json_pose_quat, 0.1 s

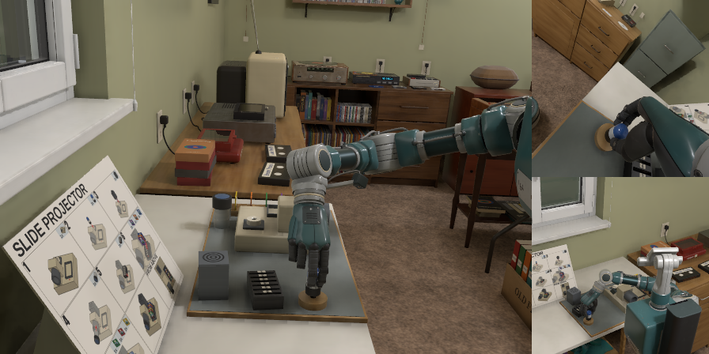R 488 103 70, 0 1 -100, -16 99 1, 19, tips 15 29 124, 23 63 125, 5 64 125, -10 40 59, -21 40 54. Camera 460 1011 555, 14 -94 -31, -99 -16 4
{"arm": {"position": [0.488, 0.103, 0.070], "rotation": [0.002, 0.080, -0.997, -0.005], "gripper": 0.019, "thumb": [0.015, 0.029, 0.124], "index": [0.023, 0.063, 0.125], "middle": [0.005, 0.064, 0.125], "ring": [-0.010, 0.040, 0.059], "little": [-0.021, 0.040, 0.054]}}

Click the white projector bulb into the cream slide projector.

{"arm": {"position": [0.502, 0.083, 0.096], "rotation": [0.002, 0.056, -0.998, -0.005], "gripper": 0.004, "thumb": [0.018, 0.058, 0.112], "index": [0.021, 0.047, 0.119], "middle": [0.005, 0.049, 0.118], "ring": [-0.010, 0.041, 0.058], "little": [-0.021, 0.041, 0.052]}}
